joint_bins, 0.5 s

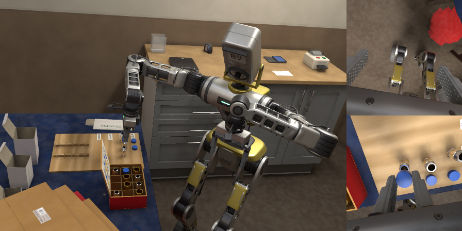R joints 106 75 -108 120 -94 86 -92, 381 -335 113, 8 -8 -99, -68 -73 0, 25. L joints 111 42 -85 110 -68 102 -109, 376 147 263, 0 0 -100, 0 -100 0, 110. Torso joints 364. Base. Camera 1339 521 995, -72 -47 -50, -59 80 11

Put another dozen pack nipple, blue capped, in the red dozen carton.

135 126 113 127 126 119 128 0 128 128 128 127 128 128 128 255 127 128 128 128
